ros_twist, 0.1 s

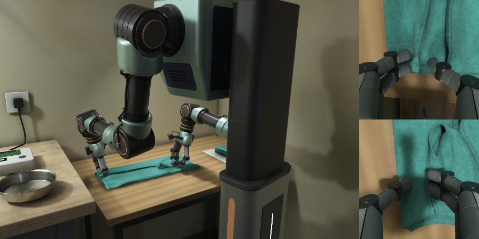R 368 -155 33, 10 22 -97, 98 -19 5, 23, tips 0 -21 146, 12 19 146, -12 19 147. L 506 133 29, 5 -22 -97, -98 19 -9, 22, tips 0 20 145, 12 -19 147, -12 -19 146. Base. Camera -493 638 520, 71 -66 -24, -68 -73 1

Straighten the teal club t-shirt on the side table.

right_twist: {linear: {x: -0.059, y: 0.012, z: 0.007}, angular: {x: 0.06, y: 0.23, z: -0.01}}
right_gripper: {position: 0.023}
right_thumb: {thumb_x: 0.000, thumb_y: 0.000, thumb_z: 0.000}
right_index: {index_x: 0.000, index_y: 0.000, index_z: 0.000}
right_middle: {middle_x: 0.000, middle_y: 0.000, middle_z: 0.000}
left_twist: {linear: {x: -0.045, y: 0.008, z: 0.009}, angular: {x: 0.09, y: 0.33, z: 0.01}}
left_gripper: {position: 0.023}
left_thumb: {thumb_x: 0.000, thumb_y: 0.000, thumb_z: 0.000}
left_index: {index_x: 0.000, index_y: 0.000, index_z: 0.000}
left_middle: {middle_x: 0.000, middle_y: 0.000, middle_z: 0.000}
cmd_vel: {linear: {x: 0.000, y: 0.000}, angular: {z: 0.00}}
